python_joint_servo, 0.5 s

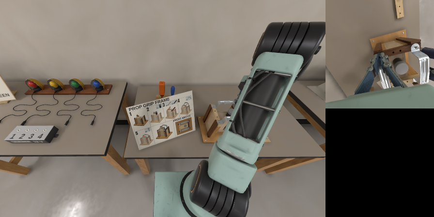R joints 27 42 -14 82 10 57 47, 494 -339 951, 0 -1 -100, -100 -1 0, 8. Torso joints 369. Base. Head 0 50. Camera -3 135 1501, 64 0 -77, 0 -100 0
arm.servo_j([0.471, 0.726, -0.236, 1.436, 0.174, 0.994, 0.814])
arm.gripper.move(0.008)
torso.move(0.369)
base.move(0.000, 0.000, 0.000)
head.move(-0.001, 0.874)

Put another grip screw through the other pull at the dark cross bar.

arm.servo_j([0.468, 0.738, -0.236, 1.422, 0.173, 1.005, 0.820])
arm.gripper.move(0.000)
